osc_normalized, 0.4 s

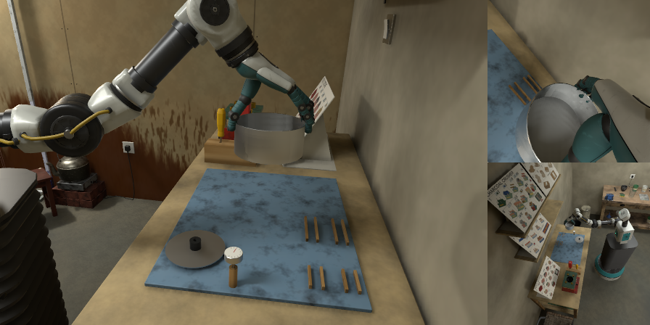R 719 -217 314, 0 0 -100, 100 1 0, 96, tips 16 -22 118, 21 119 115, 4 117 120, -12 113 118, -28 110 98. Base. Camera 558 -804 505, 18 90 -40, 98 -18 3

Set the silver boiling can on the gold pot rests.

[-0.011, -0.008, 0.005, 0.000, 0.000, 0.000, -1.00, -0.004, -0.008, 0.000, 0.000, 0.000, 0.000, 0.000, 0.000, 0.000, 0.000, 0.000, 0.000, 0.000, 0.000, 0.000, 0.054, 0.048, 0.054]
